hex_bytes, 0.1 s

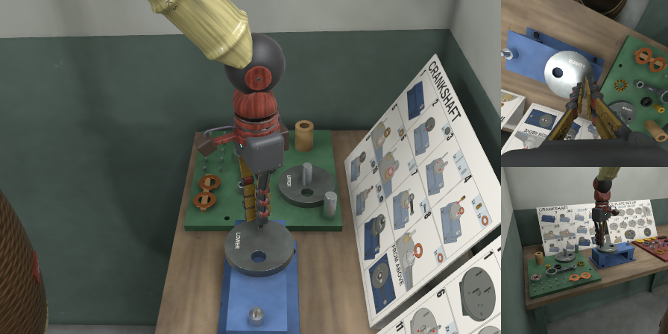R -10 620 622, 0 100 -1, -37 1 93, 5. Camera 743, -3 64 77, 100 4 0

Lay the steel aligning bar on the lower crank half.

7FE80981A800800800FFF
